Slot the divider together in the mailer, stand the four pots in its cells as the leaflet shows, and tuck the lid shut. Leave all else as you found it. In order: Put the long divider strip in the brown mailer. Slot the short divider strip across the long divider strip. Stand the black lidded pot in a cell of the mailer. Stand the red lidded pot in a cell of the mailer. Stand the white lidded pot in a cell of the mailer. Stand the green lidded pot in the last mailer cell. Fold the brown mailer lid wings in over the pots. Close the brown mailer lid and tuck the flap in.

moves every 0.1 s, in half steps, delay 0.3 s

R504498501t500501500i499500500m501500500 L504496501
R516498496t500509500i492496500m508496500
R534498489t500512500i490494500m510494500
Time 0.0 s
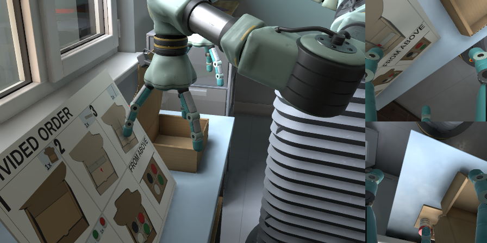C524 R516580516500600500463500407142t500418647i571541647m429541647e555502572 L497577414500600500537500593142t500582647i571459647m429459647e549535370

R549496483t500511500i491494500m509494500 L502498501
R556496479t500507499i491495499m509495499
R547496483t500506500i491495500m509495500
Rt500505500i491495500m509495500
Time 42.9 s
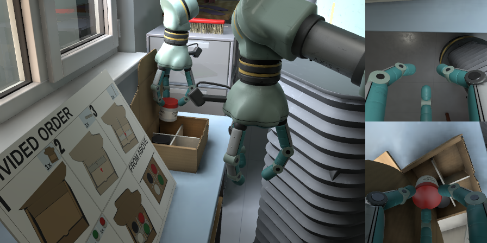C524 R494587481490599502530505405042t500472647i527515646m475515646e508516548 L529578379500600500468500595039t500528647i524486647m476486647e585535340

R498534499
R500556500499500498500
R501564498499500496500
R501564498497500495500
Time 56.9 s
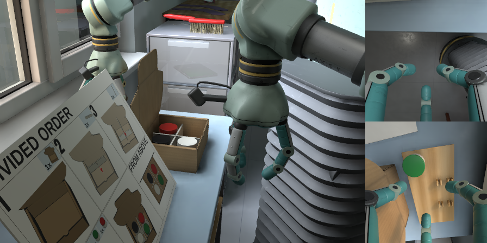C524 R458589464500600500438500579071t500456647i538522646m462522647e504514518 L529578379500600500468500595039t500528647i524486647m476486647e585535340

hold
R504500501
hold
hold
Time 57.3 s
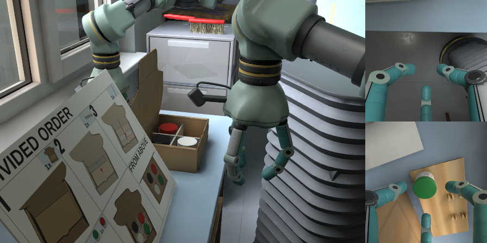C524 R460595455500600501446499584071t500456647i538522646m462522647e504518508 L529578379500600500468500595039t500528647i524486647m476486647e585535340

R503512503t500505500i497498500m504498500
R507526504i496498500
R507536504t500505500i496498500m504497500
R505534504t500506500i496498500m504497500
R503528503t500506500i496498500m504497500
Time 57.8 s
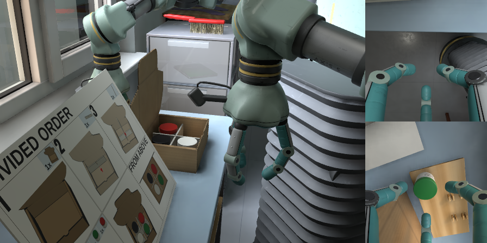C524 R460596455500600500446499584067t500459647i537521646m464521647e504518508 L529578379500600500468500595039t500528647i524486647m476486647e585535340

R503522503t500506500i496498500m505498500
Rt500506500i496498500m505498500
R501504502t500506500i496497500m505498500
Rt500506500i496497500m504497500
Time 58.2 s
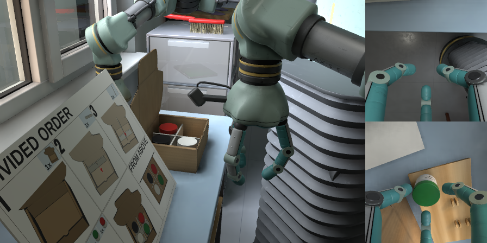C524 R461602455500600500446499584055t500466647i532519646m469518647e503521508 L529578379500600500468500595039t500528647i524486647m476486647e585535340

Rt500506500i496498500m504497500
Rt500502499i498499499m502498499
R501494502t500505498i494496498m507496498
R502476509500498500500t500508496i490493496m511494495
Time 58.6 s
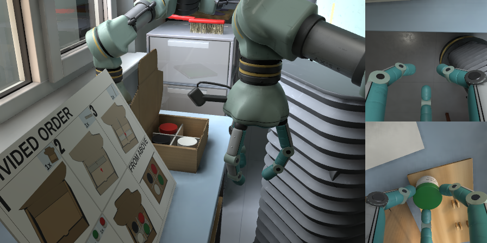C524 R461604455500600500446499584045t500473647i528516647m473516647e503522508 L529578379500600500468500595039t500528647i524486647m476486647e585535340

R501456519500494500500t500509496i489493496m512493495
R494438555500484500500
R490432591500470500500
R483434626500460500500e502466605
R481436642498452499500
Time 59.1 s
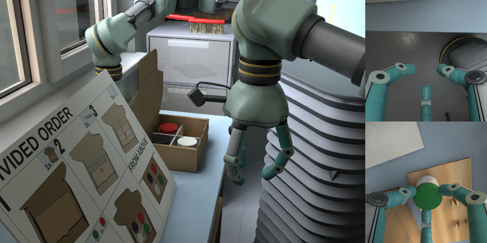C524 R460601456500600500445499584043t500473646i528515646m475515646e503521509 L529578379500600500468500595039t500528647i524486647m476486647e585535340

R483440649501448498500
R489440649501444498500
R504438647501442498500
R522436642500440500500
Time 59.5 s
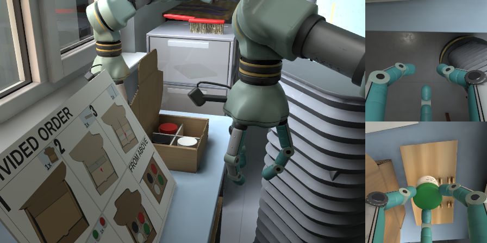C524 R458591473499600500430499572043t500473646i528515646m475515646e503515525 L529578379500600500468500595039t500528647i524486647m476486647e585535340

R550436632500438500500
R577436619500436500500
R605440596501436498500
R626444573501436498500i488495496m510493496
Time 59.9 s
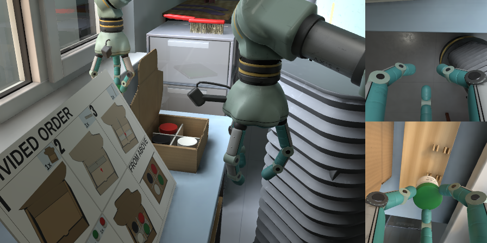C524 R457581497500600500411500546043t500473646i528515646m475515646e508512546 L529578379500600500468500595039t500528647i524486647m476486647e585535340

R643452547502434499500
R651460524502434499500
R652476493502436499500
R647492462501438498500
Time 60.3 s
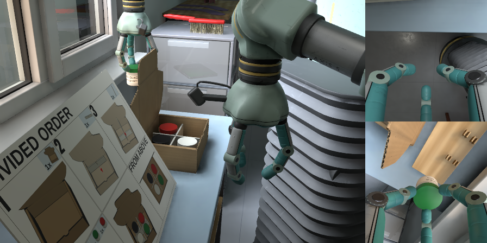C524 R471572514500600499401500512043t500473646i528516646m475515646e518510568 L529578380500600500468500595039t500528647i524486647m476486647e585535340

R623514424501440498500
R595534393501440498500
R562550368501442498500
R538560359501444498500
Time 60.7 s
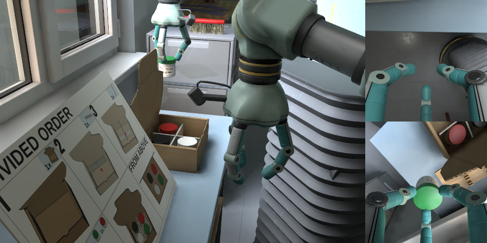C524 R495567516499600500403499475043t500473646i527516646m474515646e526509579 L529578380500600500468500595039t500528647i524486647m476486647e585535340

R525564361499450498500
R519566372499456498500i490493496m512494496
R515560400498466499500
R510550430498476499500
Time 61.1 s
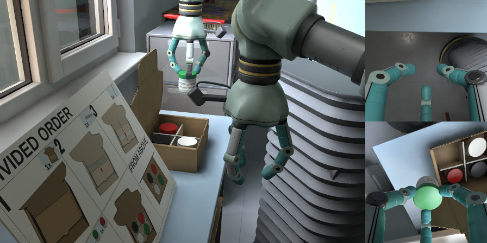C524 R507574497499600501416500445043t500473646i527516646m474515646e517509566 L529578379500600500468500595039t500528647i524486647m476486647e585535340

R508532461498486501500
hold
hold
hold
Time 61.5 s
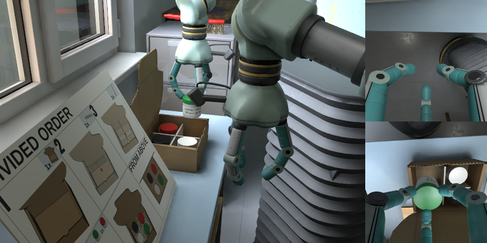C524 R509584479500600501430501428043t500473646i527516646m474515646e508514548 L529578379500600500468500595039t500528647i524486647m476486647e585535340

hold
R501516502
R501536502
R501558502
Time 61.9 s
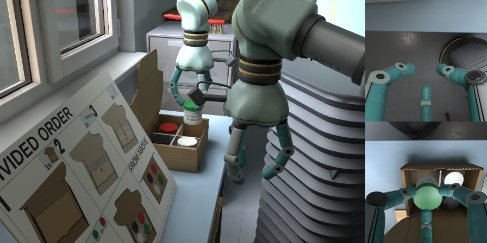C524 R510587477500600500433500426043t500473646i527516646m474515646e507515546 L529578379500600500468500595039t500528647i524486647m476486647e585535340

R502566501
R501566498
R501562498
R502548499
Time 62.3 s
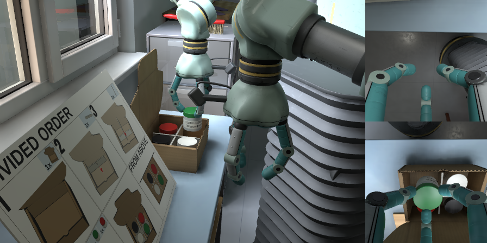C524 R510594477500600500432500426043t500473646i527516646m474515646e506521546 L529578379500600500468500595039t500528647i524486647m476486647e585535340

R502536501
R502518501t500508498i489495497
hold
hold
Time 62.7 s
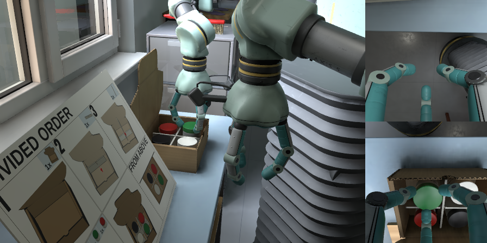C524 R510603476500600500432500426043t500473646i527516646m474515646e505527545 L529578379500600500468500595039t500528647i524486647m476486647e585535340

hold
Rt500506498i491496497m508495497
R502496501t500502499i497498499m503498499
Rt500499500i501500500m499500500
R502494501t500498500i502501500m498501500
R502490501t500497500i503502500m498502500
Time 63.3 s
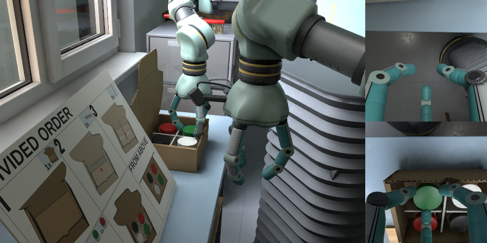C524 R510605476500600500432500426043t500473647i527516646m474515646e505528544 L529578379500600500468500595039t500528647i524486647m476486647e585535340

R502484501t500496500i504502500m497502500
R502472501t500491500i505503500m495503500
R501458502t500493500i502501500m496502500
R501440502
R502428501
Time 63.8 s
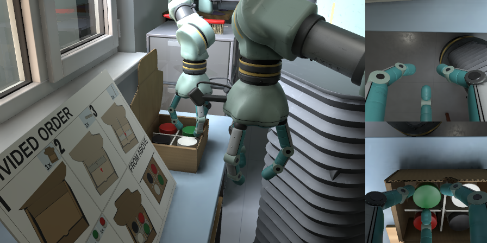C524 R510604476500600500432500426050t500469647i531518646m471517646e505527544 L529578379500600500468500595039t500528647i524486647m476486647e585535340

R502430501
R502442501
R502464501
hold
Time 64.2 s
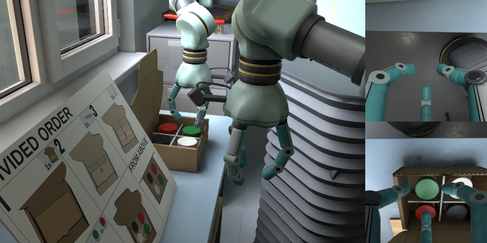C524 R510596477500600500432499426060t500462647i533519646m468519647e506521545 L529578379500600500468500595039t500528647i524486647m476486647e585535340

R502492501
hold
hold
hold
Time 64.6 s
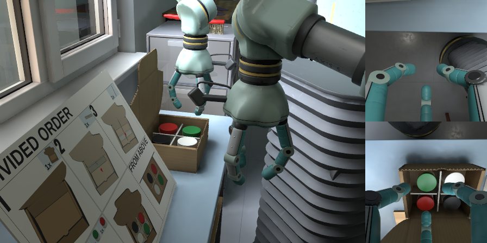C524 R510589476500600500432499426060t500462647i533519646m467519647e507516546 L529578379500600500468500595039t500528647i524486647m476486647e585535340

R502494501 L502494501
R502484501e499492498 L502484501e498488501
R502468501e499476498 L502468501e498472501
R502450501e499458498 L501450502e498454501
R502436501e499444498 L501434502e498442501
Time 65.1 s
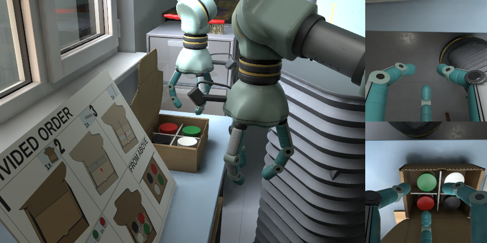C524 R510588476500600500432500426060t500462647i533519646m467519647e507516546 L529578379500600500468500595039t500528647i524486647m476486647e585535340

R502430501e499438498 L501430502e498436501
R502432501e499438498 L502430501e498436501
R502436501e499440498 L502436501e498440501
R502438501e499442498 L502438501e498442501
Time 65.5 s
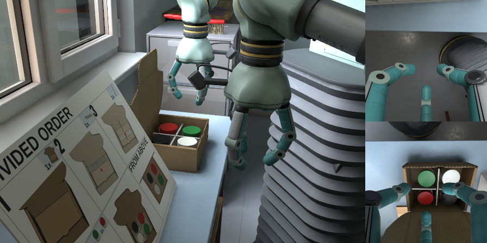C524 R510581476500600500432500426060t500462647i533519646m467519647e507510546 L529570379500600500468500595039t500528647i524486647m476486647e585529340

R501440502e499444498 L502440501e498444501
R501440502e499444498 L502440501e498442501
R501440502e499444498 L502440501e498442501
R502444501e497448495 L502444501e498446501
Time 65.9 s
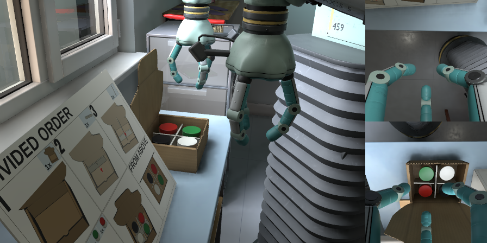C524 R510570476500600500432500426060t500462647i533519646m467519647e507500546 L529559379500600500468500595039t500528647i524486647m476486647e585519340

R502456501e497458495 L502456501e498456501
R502474501 L501472502
L503488503
hold
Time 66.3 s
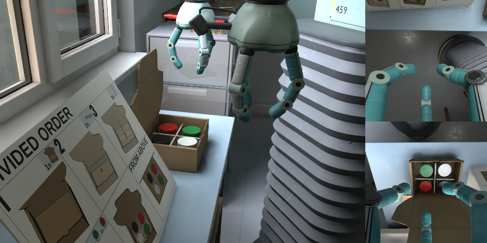C524 R510561476500600500432500426060t500462647i533519646m467519647e507490546 L529550379500600500468500595039t500528647i524486647m476486647e585509340

hold
hold
L502496501
L502496501
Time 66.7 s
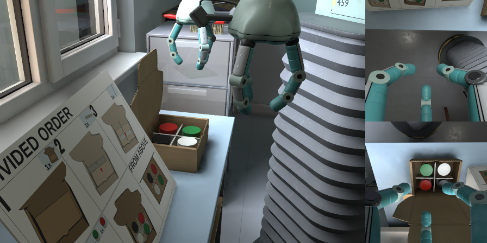C524 R510559476500600500432500426060t500462647i533519646m467519647e507487546 L529548379500600500468500595039t500528647i524486647m476486647e585506340

B499500496
R502496501 B495500484
B490499466
B485499448
B481499437
B480499434
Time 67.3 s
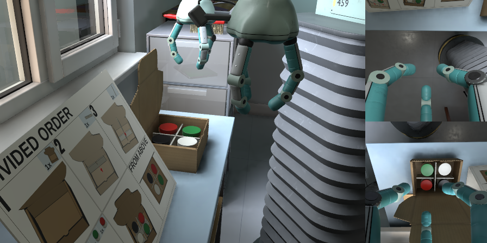C524 R510559478500600500431500427060t500462647i533519646m467519647e508487548 L528548381500600500469500595039t500528647i524486647m476486647e584506341

B481499439
B486499450
B491499468
hold
